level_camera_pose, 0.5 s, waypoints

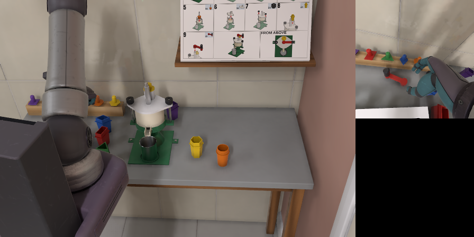R -430 839 1198, -31 94 15, 41 -1 91, 48, tips 15 15 125, 24 79 126, 6 79 125, -10 40 66, -21 39 60. Base. Camera 952, -3 61 79, 100 5 0
R392710550469594515541499591048t500500500i500500500m500500500r500500500l500500500 B500500500

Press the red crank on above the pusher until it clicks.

R391714550469594514542500591048
